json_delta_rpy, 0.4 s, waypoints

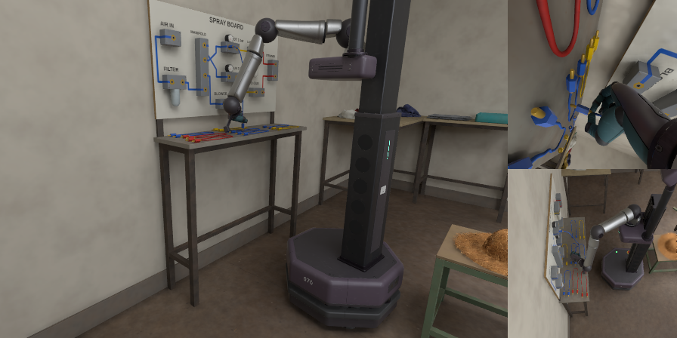R 526 178 833, 5 -92 -39, 100 5 2, 0, tips 18 35 106, 19 52 108, 7 43 72, -10 40 64, -22 39 58. Base. Camera -670 1207 996, 71 -66 -25, -67 -74 2

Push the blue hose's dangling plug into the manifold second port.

{"arm": {"position": {"x": 0.2, "y": -0.8, "z": 11.2}, "thumb": {"thumb_x": 1.0, "thumb_y": 10.1, "thumb_z": -5.1}, "index": {"index_x": 1.8, "index_y": -8.9, "index_z": -5.7}, "middle": {"middle_x": 0.0, "middle_y": 0.0, "middle_z": -3.8}, "ring": {"ring_x": 0.0, "ring_y": 0.0, "ring_z": -4.3}, "little": {"little_x": 1.4, "little_y": 1.0, "little_z": -2.9}}, "base": {"forward": 0.1, "left": 0.0, "turn_left": 0.0}}
